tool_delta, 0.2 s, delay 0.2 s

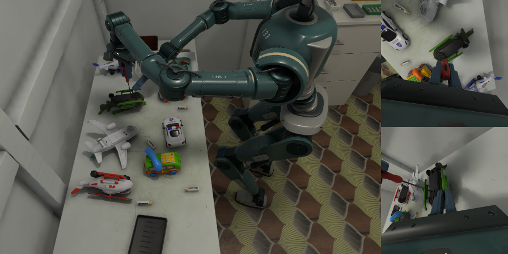R -233 788 832, -68 50 -53, -28 49 82, 6. L -244 676 788, -3 100 -4, -83 -1 55, 17. Base. Camera 1614, 0 79 62, 100 0 0

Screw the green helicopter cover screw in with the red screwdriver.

R500500500500500500494 L499502503501499606492 B500500500
